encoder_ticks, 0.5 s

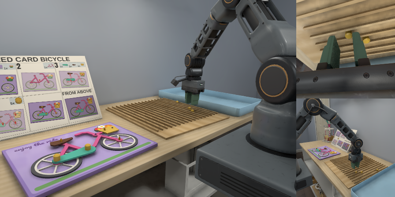R joints 24 33 103 0 44 -108, 480 -186 67, 0 0 -100, 99 -11 0, 26. Torso joints 465. Base. Camera -81 584 291, 73 -65 -23, -66 -75 2
2321,2423,3223,2051,2548,820,26,465,0,0,2048

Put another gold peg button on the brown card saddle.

2337,2442,3200,2053,2552,806,26,465,0,0,2048
